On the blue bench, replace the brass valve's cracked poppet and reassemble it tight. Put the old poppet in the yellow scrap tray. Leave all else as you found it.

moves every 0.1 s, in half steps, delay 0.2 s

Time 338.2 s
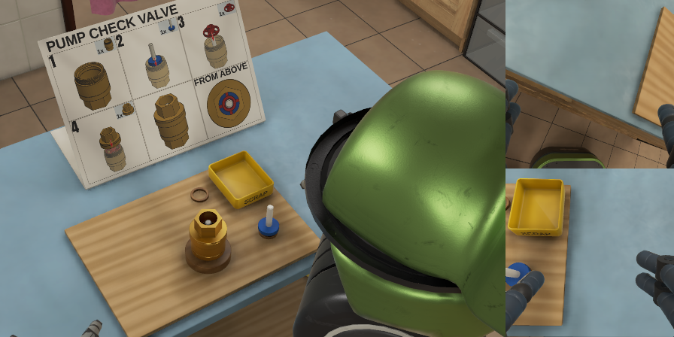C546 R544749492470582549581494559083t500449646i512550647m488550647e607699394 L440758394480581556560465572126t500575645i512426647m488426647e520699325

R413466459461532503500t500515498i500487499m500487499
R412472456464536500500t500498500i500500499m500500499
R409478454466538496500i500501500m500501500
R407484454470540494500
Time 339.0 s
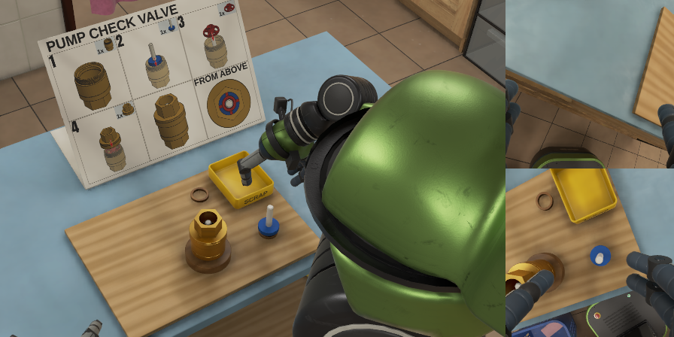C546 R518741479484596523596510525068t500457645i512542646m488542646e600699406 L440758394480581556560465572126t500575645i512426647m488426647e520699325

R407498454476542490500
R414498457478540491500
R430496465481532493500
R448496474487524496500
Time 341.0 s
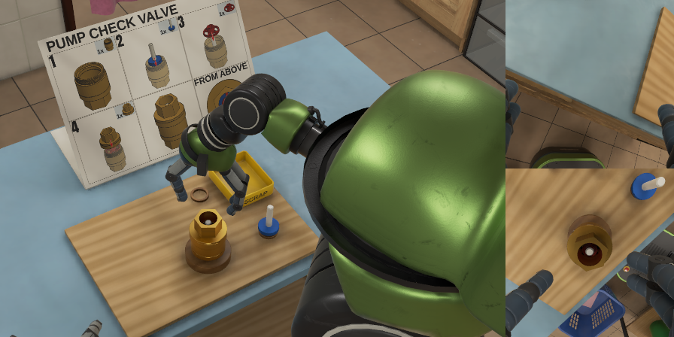C546 R491741465500600500598500481069t500456645i512542646m488542646e582696416 L440758394481581556560465572126t500575645i512426647m488426647e520699325

R505568503500494500500t500509499i500493499m500493499
R504564502t500502500i500498500m500498500
R504550502t500509499i500493499m500493499
R503530499t500498501i500501501m500501501
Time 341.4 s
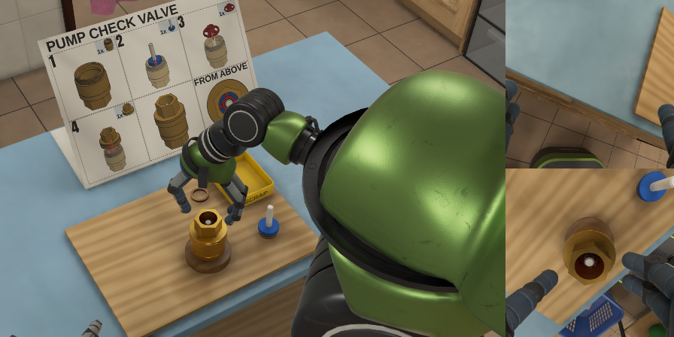C546 R491748465500600500599500483060t500461645i512538646m488538646e582696416 L440758394481581556560465572126t500575645i512426647m488426647e520699325

hold
hold
Rt500505500i500495500m500495500
Rt500512500i500488500m500488500
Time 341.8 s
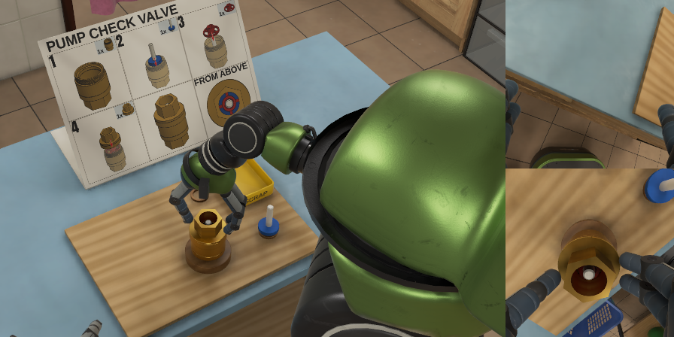C546 R492755465500600500599500484055t500464646i512536647m488536647e582696416 L440758394481581556560465572126t500575645i512426647m488426647e520699325

R502500501t500512500i500488500m500488500
Rt500504499i500497499m500497499
Rt500513495i500493497m500493497
Rt500525490i500483494m500484494
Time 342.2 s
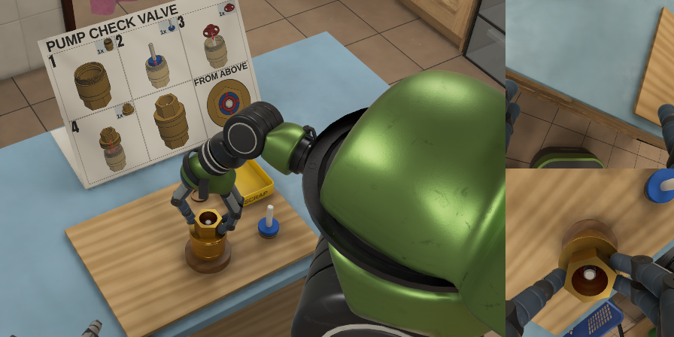C546 R491755465500600500599500484040t500470646i512527647m488527647e582696416 L440758394481581556560465572126t500575645i512426647m488426647e520699325

Rt500532485i500476491m500477491
Rt500530487i500477492m500477492 L503498499
Rt500532486i500475491m500474491
hold
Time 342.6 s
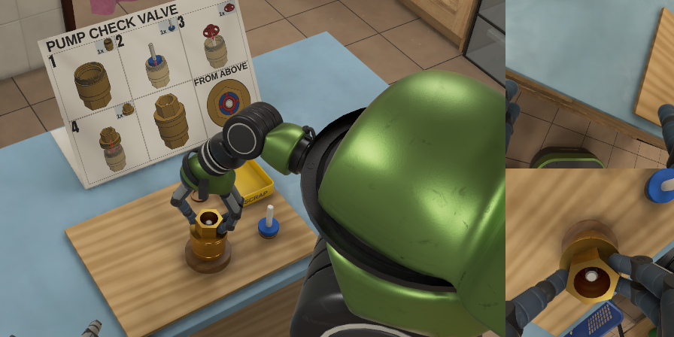C546 R491755465500600500599500484034t500474644i512526645m488526646e582696416 L440758394481581556560465572126t500575645i512426647m488426647e520699325

hold
R503496499500494500500
R503496499500490500500
R503496499500482500500
R505496498500474500500
R505496498500458500500
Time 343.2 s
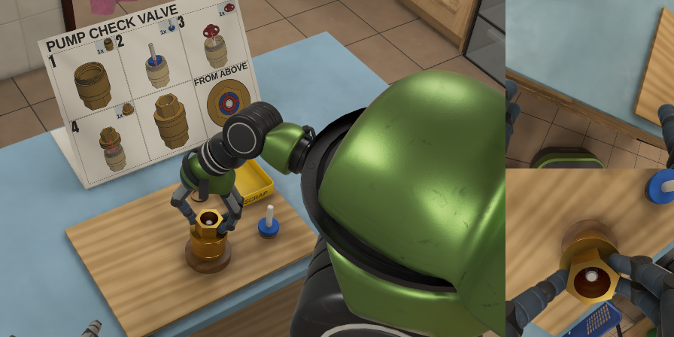C546 R491755465500600500599500486034t500474644i512525645m488526646e582696416 L439758394481581556560465572126t500575645i512426647m488426647e520699325

R505496498500438500500
R508496497500412500500
R507496499500388500500
R507496499497370501500
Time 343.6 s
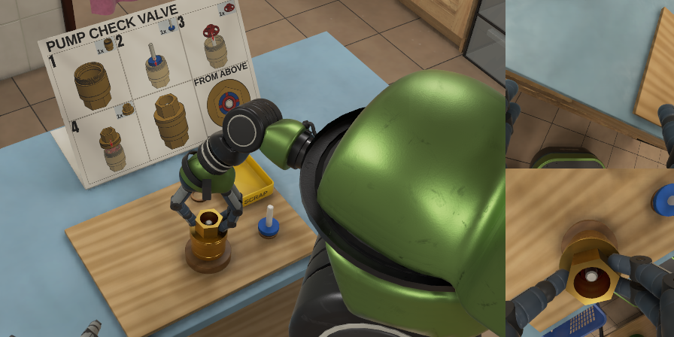C546 R491755465501600500600499505034t500474644i512525645m488525646e581695418 L439758394481581556560465572126t500575645i512426647m488426647e520699325

R507496499497358501500
R507496499497354501500
R507496499497352501500
R507496499496358498500
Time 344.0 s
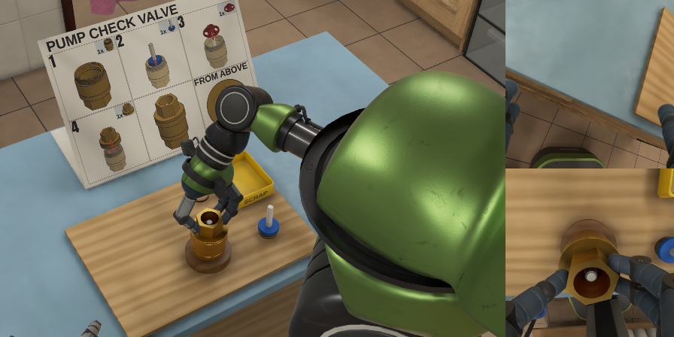C546 R491755465501600501583499556034t500474644i512525645m488525646e574692424 L439758394481581556560465572126t500575645i512426647m488426647e520699325

R505494498496370498500
R505494498496400498500
R505494498496432498500t500524491i500481494m500480493
R505494498498460499500t500508498i500493499m500493499
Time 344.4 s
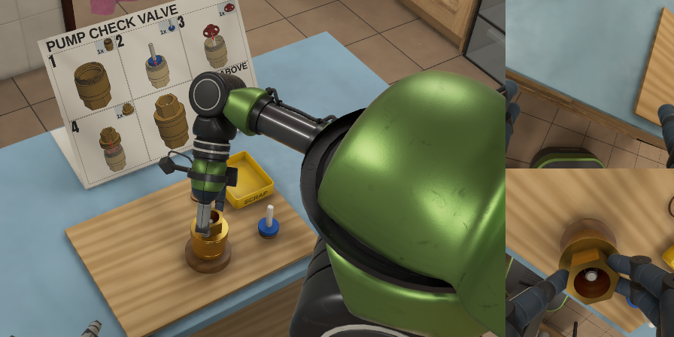C546 R492755465499600501510499600034t500474644i512525645m488526646e563685432 L439758394481581556560465572126t500575645i512426647m488426647e520699325

R505496498501482498500t500499500i500501500m500501500
R505496498501504498500t500498500i500502500m500502500
R505496498500528500500t500498500i500503500m500503500
R505498498500564500500t500497500i500503500m500504500
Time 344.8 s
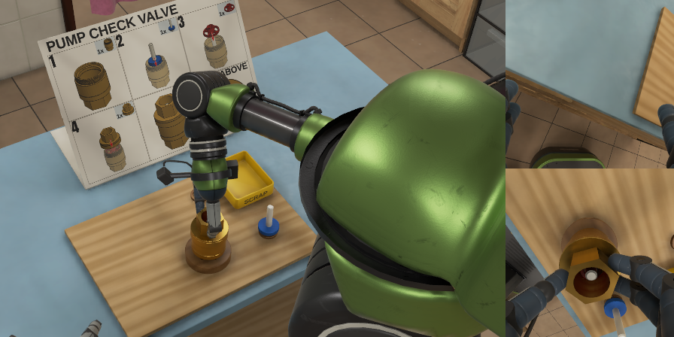C546 R492755465499600500480500598037t500472644i512526646m488526646e559682434 L439758394481581556560465572126t500575645i512426647m488426647e520699325

R504498500500598500500t500494500i500506500m500506500
R505500498500626500500t500493501i500506500
R504498497499640502500t500496501i500504500
R503498495499646502500
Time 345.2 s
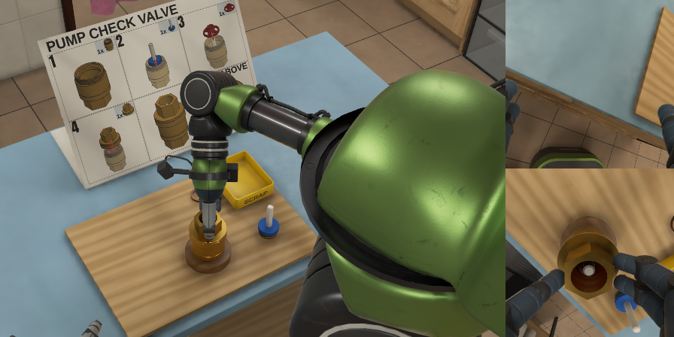C546 R492755465500600501507499600046t500468644i512531646m488531646e563685432 L440758394481581556560465572126t500575645i512426647m488426647e520699325

R500498496500648504500
R500498496501648503500t500501500
R500498496501648503500
R499496497502640505500
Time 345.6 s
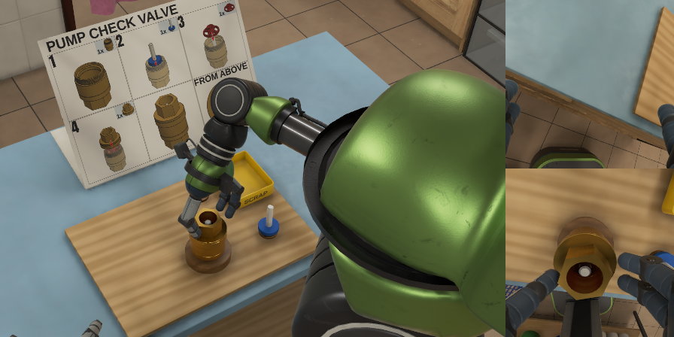C546 R492755465502600501576498565053t500463645i512534646m488534646e574692425 L440758394481581556560465572126t500575645i512426647m488426647e520699325

R499496497502626505500t500504500i500496500m500496500
R498496499502596505500t500501500m500495500
R498498499503566504500t500501500i500496500
R500498500504538502500i500496500m500495500
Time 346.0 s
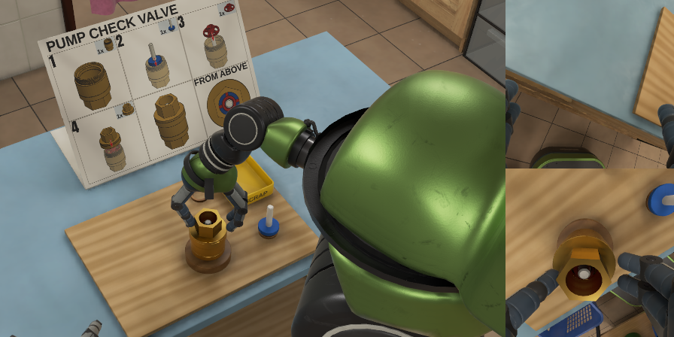C546 R492755465502600499600498493052t500464645i512534646m488533646e582696417 L440758394481581556560465572126t500575645i512426647m488426647e520699325

R503498499502518501500i500496500m500496500
R503498499500494500500i500496500
R503498499500472500500t500505499i500498500m500498500
R503500499500434500500t500516497i500491498m500490498
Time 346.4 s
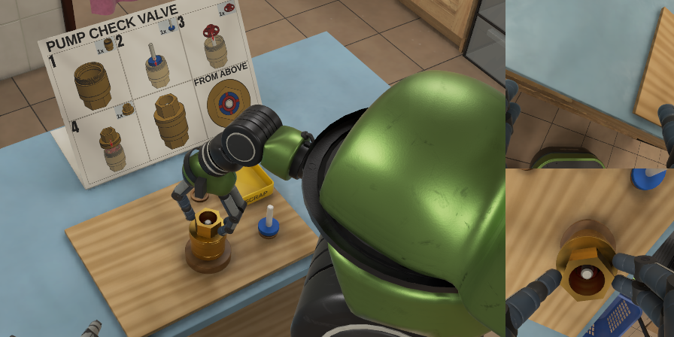C546 R492755465500600500594500466047t500465646i512529646m488528646e583696415 L440758394481581556560465572126t500575645i512426647m488426647e520699325

R504500497500400500500t500528491i500482494m500481494
R504500497500374500500t500534486i500477491m500476490
R504498502499358502500t500530488i500480493m500479492
R502496501497352501500t500529489i500479493m500478492
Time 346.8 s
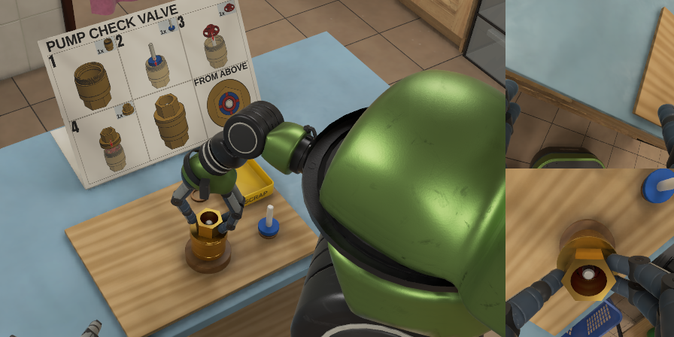C546 R492755465501600500600499492036t500470644i512523645m488523646e582696416 L439758394481581556560465572126t500575645i512426647m488426647e520699325

R502496501496348503500t500526491i500480494m500480493
R503496499495348502500t500525492i500481494m500481494
R503496499496348500500t500524492
R503496499496356500500t500523493i500482495m500482495
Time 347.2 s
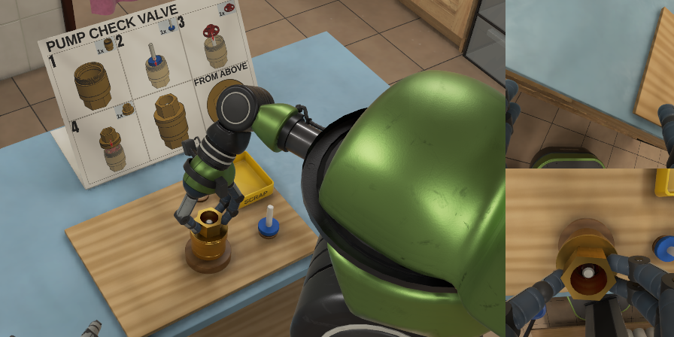C546 R492755465501600502576498564034t500471644i512523645m488522645e574692424 L440758394481581556560465572126t500575645i512426647m488426647e520699325

R503496499496366500500t500519495i500486496m500486496
R504496497496398500500t500507499i500495499m500495499
R504496497496436498500t500500499i500501500m500501500
R504496496496480498500t500499500i500502500m500502500 L503498499
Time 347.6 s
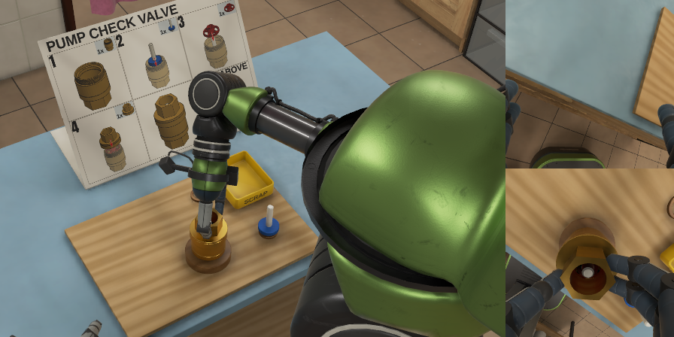C546 R492755465499600502507498600035t500471644i512523645m488522646e563685432 L440758394481581556560465572126t500575645i512426647m488426647e520699325

R504498497498514499500t500497500i500503500m500503500
R502498496500556500500t500496500i500503500m500504500
R503498499500594500500t500495500i500507500m500510500
R503498499500622500500t500497501i500507501
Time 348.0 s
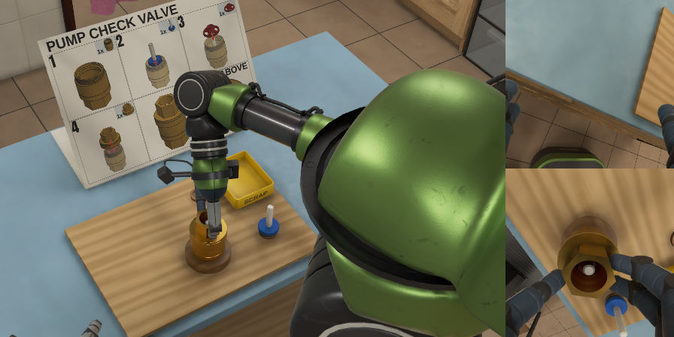C546 R492755465500600500484500599039t500469644i512527646m488525646e559682433 L440758394481581556560465572126t500575645i512426647m488426647e520699325

R503498499500638500500
R502498496499646502500
R503498495501648503500
R502498496501650503500
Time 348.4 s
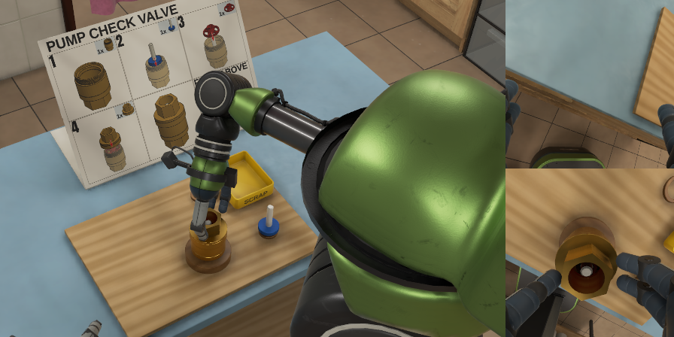C546 R492755465501600501541499591052t500465645i512533646m488533646e568688429 L440758394481581556560465572126t500575645i512426647m488426647e520699325

R502496496503648504500m500500501
R499496497503640504500
R499496497502628505500t500500501i500497500m500497500
R498498499502600505500t500499500i500495500m500495500
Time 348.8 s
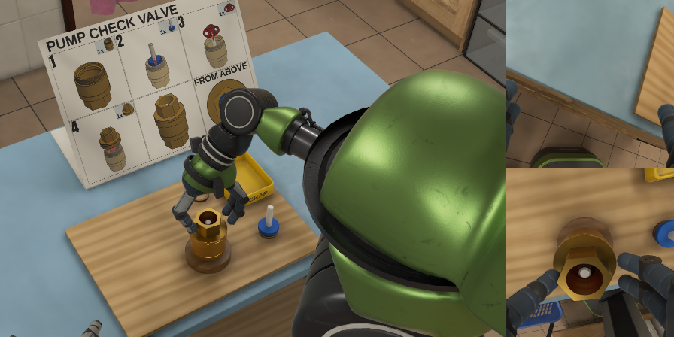C546 R493755465502600500591498541053t500464645i512534647m488534646e578694420 L440758394481581556560465572126t500575645i512426647m488426647e520699325

R498498499503572504500t500499500i500495500m500495500
R498498499503542504500i500495500m500495500
Ri500495500m500495500
Rt500508499i500495499m500495499
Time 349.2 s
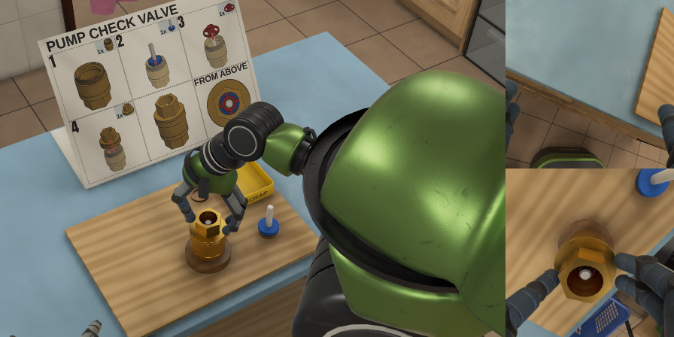C546 R492755465501600500596499472050t500463646i512530647m488531647e583696415 L440758394481581556560465572126t500575645i512426647m488426647e520699325

R503498499t500503500i500498500m500498500
Rt500505500m500500501
Rt500505499i500497499m500496499
R503498499500498500500t500519495i500486496m500486496
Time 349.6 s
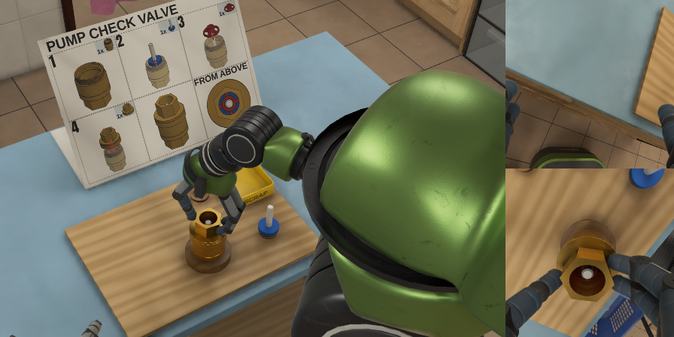C546 R492754465500600500593500463042t500467645i512525646m488526646e583696414 L439758394481581556560465572126t500575645i512426647m488426647e520699325

R503500499500488500500t500530488i500477492m500477491
R503498499500472500500t500531488i500478492m500476492
R504498500498438499500t500526491i500480494m500479494
R504498500498402499500t500525492i500481494m500480494
R504498500500374500500t500523492i500482494m500482494
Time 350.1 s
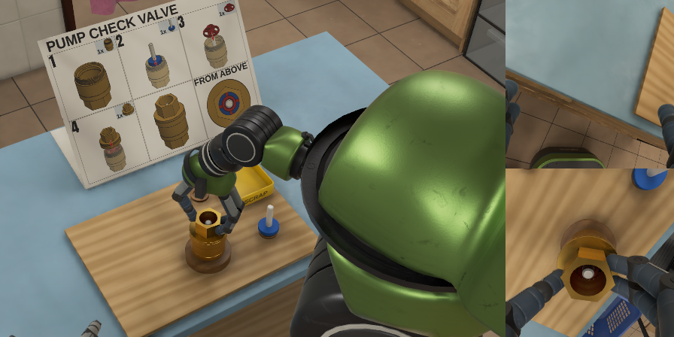C546 R492755465500600500594500466035t500471644i512523646m488524646e583696415 L439758394481581556560465572126t500575645i512426647m488426647e520699325

R502498501499360502500t500521494i500484495m500484495
R502498501499352502500t500520494i500485495m500485495
R502498501497348501500t500519495i500486496m500486496
R503498499497348501500
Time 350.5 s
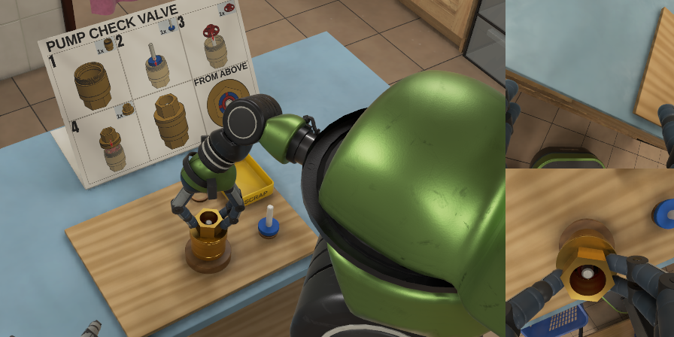C546 R492754465501600501596498527035t500470644i512522646m488524646e579695420 L439758394481581556560465572126t500575645i512426647m488426647e520699325

R503498499496348500500t500518495
R503498499496354500500i500487496m500487496
R503498499496364498500t500515496i500489497m500489497
R504498497496396498500t500506499i500495499m500495499
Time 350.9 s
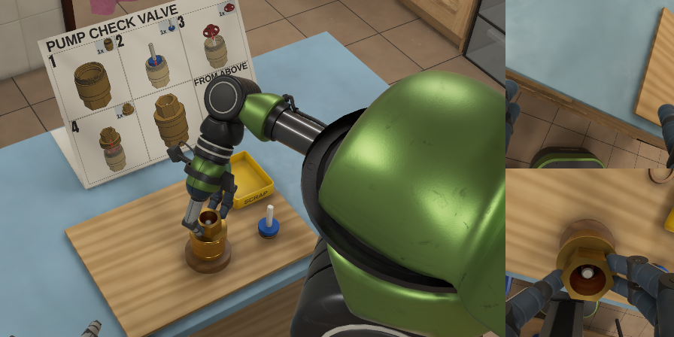C546 R492754465500600502546498589036t500470644i512522646m488524646e569689428 L439758394481581556560465572126t500575645i512426647m488426647e520699325

R505498498496432498500t500499500i500501500m500501500
R505498498496474498500t500498500i500502500m500502500
R504498497498506499500t500497500i500503500m500503500
R504498497500546500500t500496500i500503500m500504500
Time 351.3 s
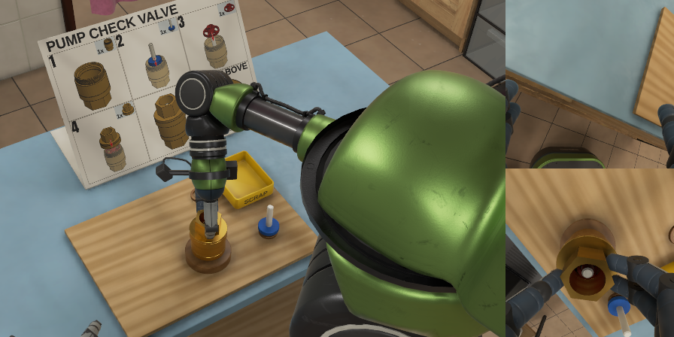C546 R491754465499600501485499599038t500469645i512523646m488525647e559682433 L439758394481581556560465572126t500575645i512426647m488426647e520699325

R504498497500580500500t500496500i500509500m500509500
R503498499500606500500t500498501m500507500
R503498499500622500500
R504498497499628502500
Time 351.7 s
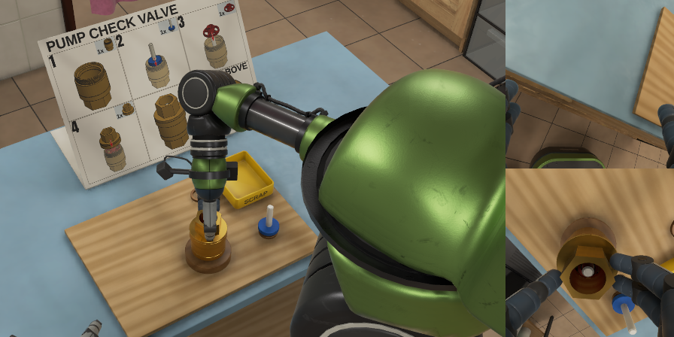C546 R492754465500600501501499600047t500465645i512528646m488530647e562684433 L440758394481581556560465572126t500575645i512426647m488426647e520699325

R502498496499632502500
R502498496501632503500
R502498496501632503500
R500498496501626503500
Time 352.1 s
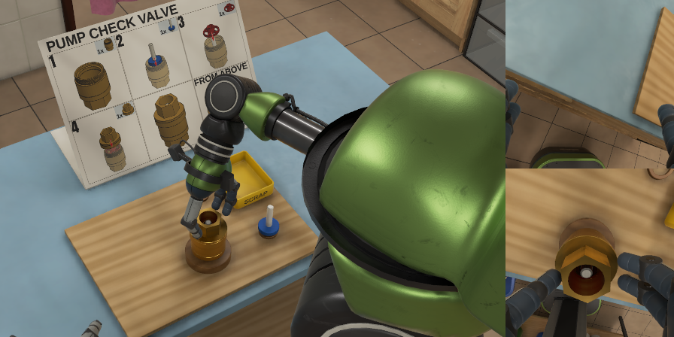C546 R492755466501600500564499576052t500465645i512534646m488534646e572690427 L440758394481581556560465572126t500575645i512426647m488426647e520699325

R500496496501616503500t500503500i500498500m500498500
R499496497503592504500t500501500i500495500m500495500
R499498497503564504500
R500498500501538503500t500499500i500495500m500495500
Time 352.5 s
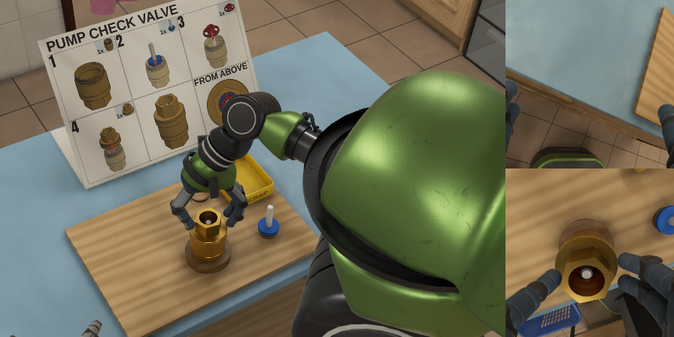C546 R492754465501600500599499516052t500465646i512534646m488534646e580695419 L440758394481581556560465572126t500575645i512426647m488426647e520699325

Ri500496500m500495500
R503498499500498500500t500502500i500499500m500499500
R503498499500480500500t500513497i500492498m500492498
R503498499500446500500t500526492i500483495m500483495
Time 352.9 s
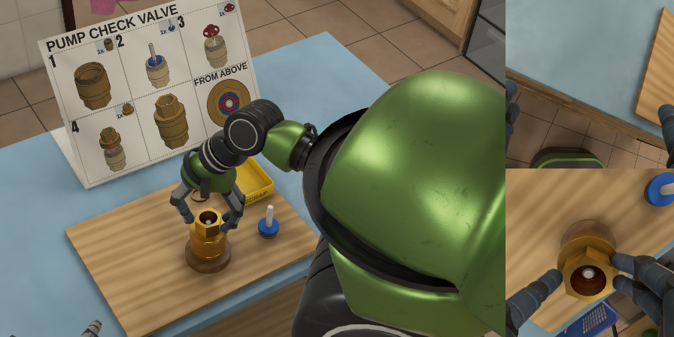C546 R492754465500600500599500488046t500465646i512528646m488528647e582696416 L440758394481581556560465572126t500575645i512426647m488426647e520699325

R503498499500414500500t500534486i500474491m500474491
R503498499500388500500t500531487i500476492m500477492
R503498499499374502500t500530488i500476492
R503498499497368501500t500528490i500478493m500479493
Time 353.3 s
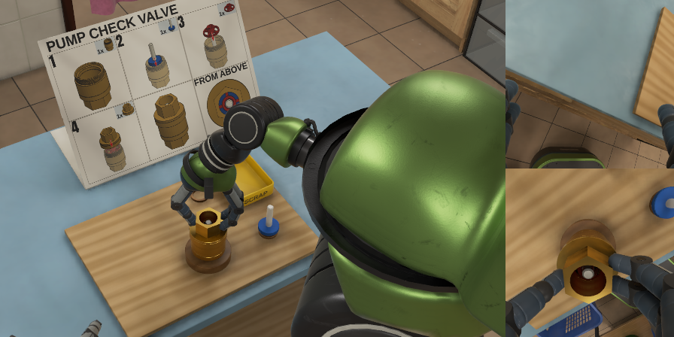C546 R492754465501600500599499511036t500472644i512525646m488524646e580695418 L439758394481581556560465572126t500575645i512426647m488426647e520699325

R503498499497366501500t500527490
R503498499497366501500t500526490i500479493m500480493
R504496497497366501500t500526491m500481494
R505496498496372498500t500525491i500480494
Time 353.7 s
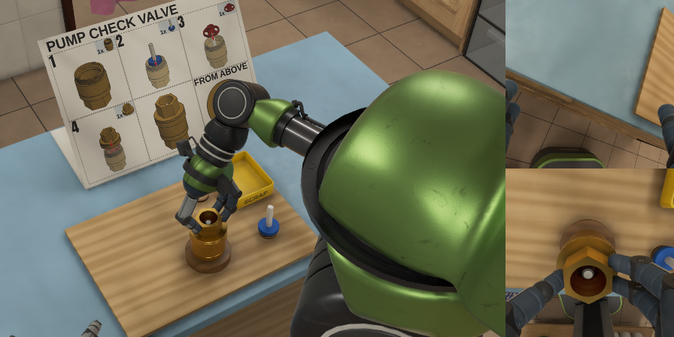C546 R492754465500600501569499572036t500472644i512525646m488524646e573691426 L439758394481581556560465572126t500575645i512426647m488426647e520699325

R505496498496380498500t500522493i500483495m500484495
R505496498496408498500t500509498i500493498m500493498
R505496498496440498500t500499500i500501500m500501500
Rt500498500i500501500m500502500
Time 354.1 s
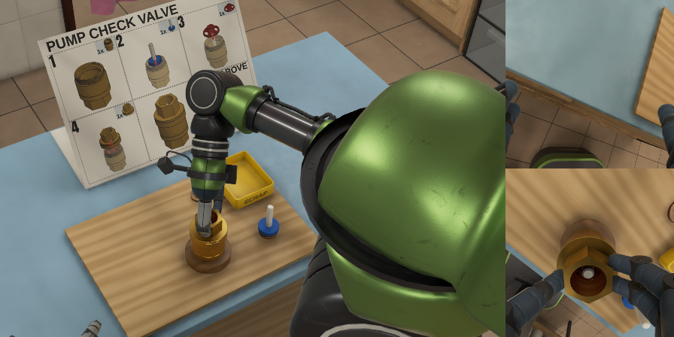C546 R491754465499600501513499599036t500472644i512525646m488524646e562684432 L439758394481581556560465572126t500575645i512426647m488426647e520699325

R505498498t500497500i500502500m500502500
R504498497500496500500t500497500i500503500m500503500
Rt500495500i500506500m500507500
Rt500497501i500506500
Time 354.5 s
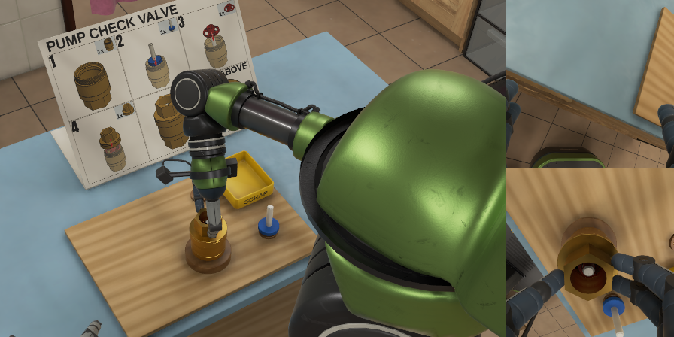C546 R492754465500600500479500598041t500469644i512529646m488526646e558681434 L439758394481581556560465572126t500575645i512426647m488426647e520699325

Rt500498501i500504500m500505500
hold
hold
R503498499500514500500m500501501
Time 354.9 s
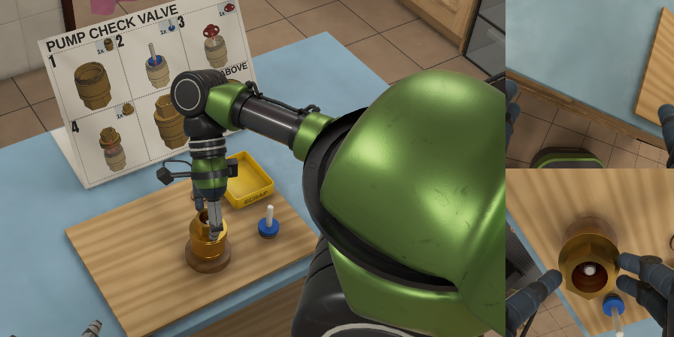C546 R492754465500600500478500598051t500465645i512534646m488533646e558681434 L440758394481581556560465572126t500575645i512426647m488426647e520699325

R503500499500532500500
R503500499502566501500
R503500499502598501500i500500501
R501498498502624501500
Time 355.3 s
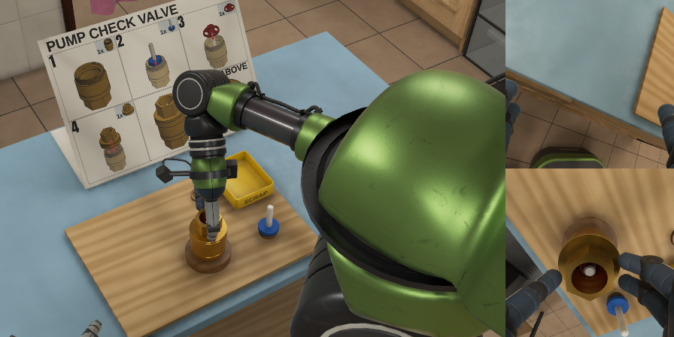C546 R492754465500600500488500599053t500465645i512535646m488535647e559682434 L439758394481581556560465572126t500575645i512426647m488426647e520699325

R501498498499638502500
R502498496499646502500
R502498496501648503500
R502498496501650503500
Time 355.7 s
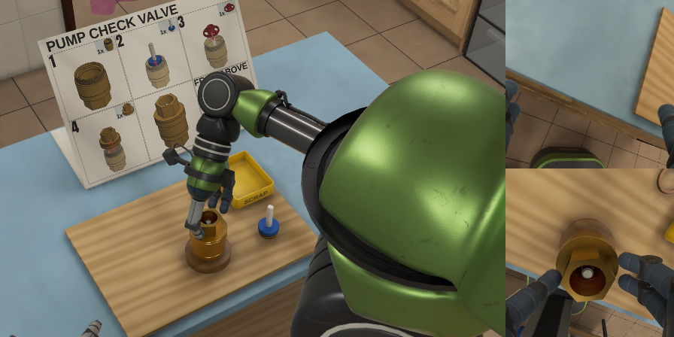C546 R492754465501600501543499590053t500465645i512535647m488534647e568688429 L440758394481581556560465572126t500575645i512426647m488426647e520699325

R500498496502648505500
R499498497502640505500
R499496497502626505500t500504501i500495500m500495500
R496496498503596504500
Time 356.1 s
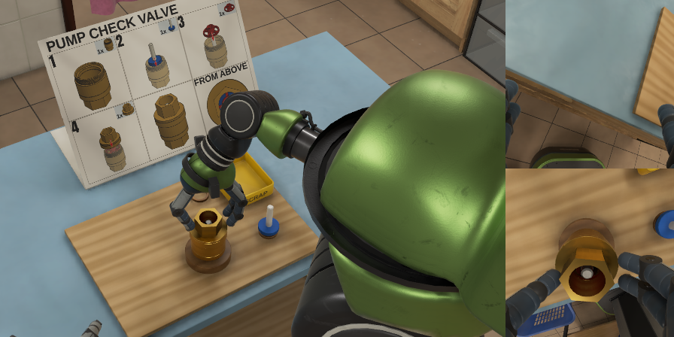C546 R492755465502600500598498520053t500465645i512535647m488534647e578694420 L440758394481581556560465572126t500575645i512426647m488426647e520699325

R496496498503566504500t500505500i500494500m500494500
R498498499502538501500t500506500i500494500m500494500
R501498498502516501500t500506499i500496499m500496499
R503498499502494501500t500515496i500489497m500489497
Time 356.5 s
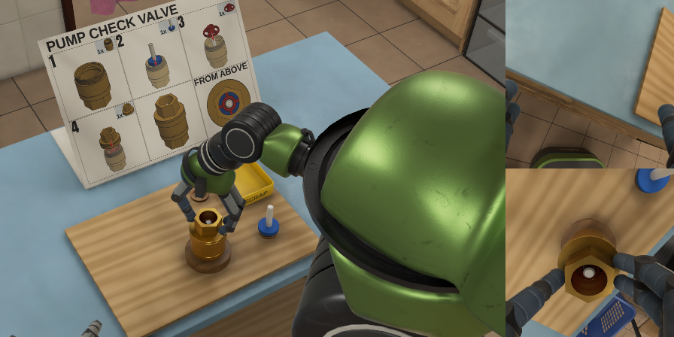C546 R492754465501600500596499471044t500469646i512530647m488530647e582696415 L440758394481581556560465572126t500575645i512426647m488426647e520699325

R503498499500472500500t500523491i500481494m500482494
R503498499500434500500m500484495
R503498499500400500500t500520493i500483495m500485496
R503498499500374500500t500518494i500484496m500486496
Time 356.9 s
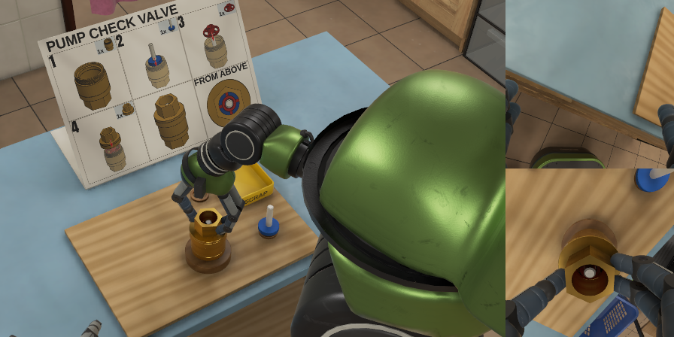C546 R491754465500600500595500469037t500473645i512528646m488526646e582696415 L439758394481581556560465572126t500575645i512426647m488426647e520699325

R503498499499358502500
R503498499497352501500
R503498499496348503500
R502498501495348502500
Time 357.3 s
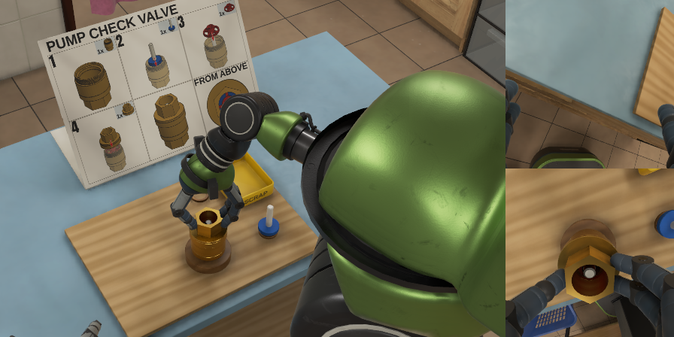C546 R491754465501600502592498538036t500473645i512527646m488526646e579694420 L439758394481581556560465572126t500575645i512426647m488426647e520699325

R502496501496348500500
R502496501496356500500
R503496499496366498500t500515496i500487497m500489498
R503496499496398498500t500506499i500495499m500496499
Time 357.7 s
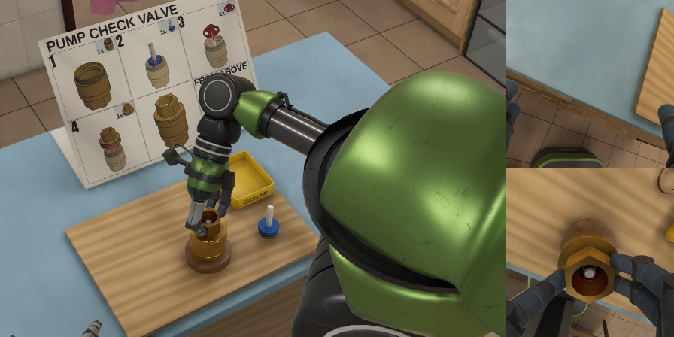C546 R491754465500600502544499590036t500473645i512527646m488525646e568688429 L440758394480581556560465572126t500575645i512426647m488426647e520699325

R503496499496436498500t500499500i500501500m500501500
R503498499498478499500t500498500i500502500m500502500
R503498499500512500500t500498500i500503500m500503500
R504498497500556500500t500497500i500504500m500504500
